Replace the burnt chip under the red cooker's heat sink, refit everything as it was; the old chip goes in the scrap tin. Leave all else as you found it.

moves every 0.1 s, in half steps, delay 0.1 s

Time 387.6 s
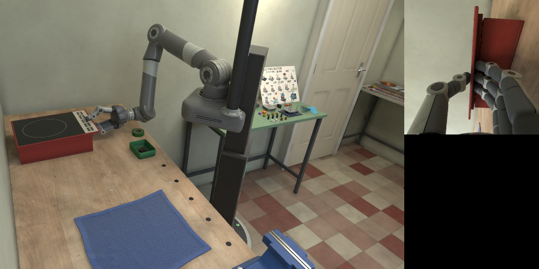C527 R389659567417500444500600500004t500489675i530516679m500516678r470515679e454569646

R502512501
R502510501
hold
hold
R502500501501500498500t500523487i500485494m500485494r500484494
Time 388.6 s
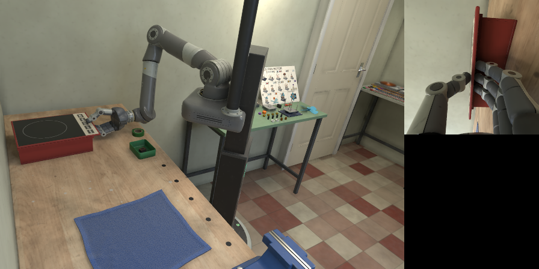C527 R389662567417502444501600501007t500487675i530517678m500517678r470517679e454570646

Rt500485500i500510500m500510500r500510500
Rt500485500i500507500m500507500r500507500
Rt500489501
hold
Rt500499500r500500499
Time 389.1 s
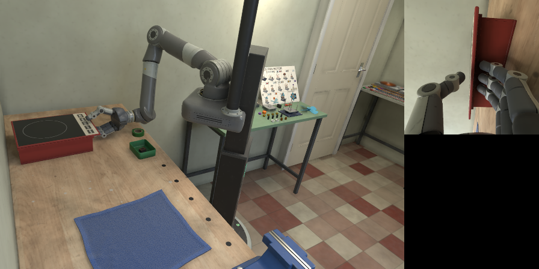C527 R389662567417502444501600501030t500472676i530526679m500526678r470525679e454571646

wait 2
R517500513t500492500i500508500m500508500r500508500
R534500523t500484500i500516499m500516499r500517500
R544496531t500476500i500523499m500523499r500524500
R546490532501498498500m500518500
R545468529505498491500i500511500m500511500
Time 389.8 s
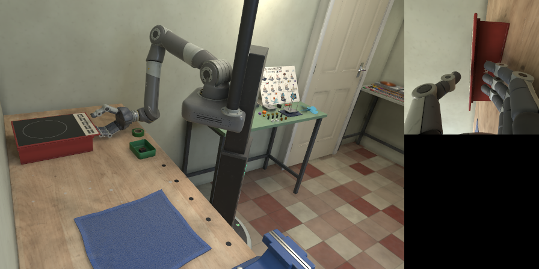C527 R395662572417502444501600501056t500460676i530539678m500539678r470539678e457570650

R539442527510500484500e555394507
R533430521513500481500e574378506
R527430519513498481500i500501500e578374490
R520442514510498484500e563392472
R514456509508500490500e543418465
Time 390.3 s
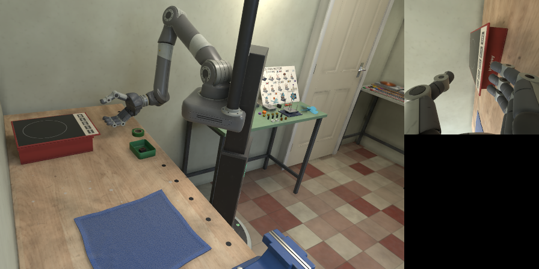C527 R406648579419518444515598510079t500448676i530550678m500550678r470550678e473543651

R507474505504500495500
hold
hold
R498500499500500500500
hold
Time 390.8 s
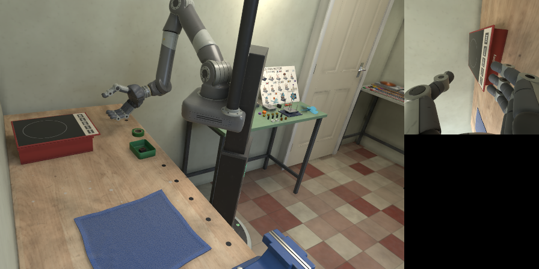C527 R408642580420525445520597514079t500448676i530550678m500550678r470550678e479531646

hold
hold
hold
hold
hold
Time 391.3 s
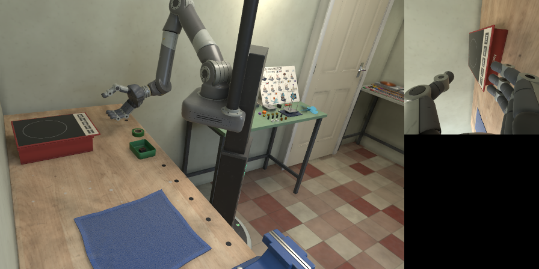C527 R408642580420525445521597514079t500448676i530550678m500550678r470550678e479531645

hold
hold
hold
hold
hold
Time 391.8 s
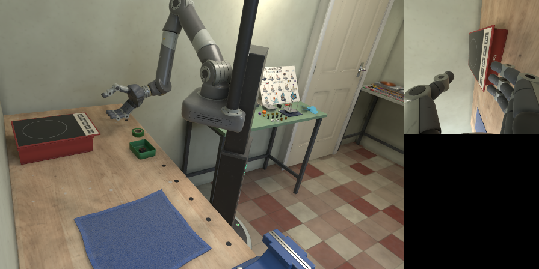C527 R408642580420525445521597514079t500448676i530550678m500550678r470550678e479531645

done
